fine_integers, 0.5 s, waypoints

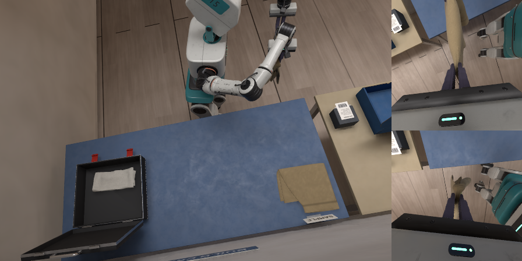R 425 -88 408, 3 14 -99, -100 -2 -3, 12. L 434 102 408, 3 -14 -99, -100 -1 -3, 9. Base. Camera 197 -954 1556, -14 35 -92, 99 10 -12
42489,-8763,40813,-21536,21106,1157,1186,43423,10152,40823,21699,-21540,1890,944,0,0,0

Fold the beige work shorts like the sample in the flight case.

42447,-8916,40867,-21515,21084,1174,668,43396,10044,40830,21714,-21552,1847,506,-531,-24,1876
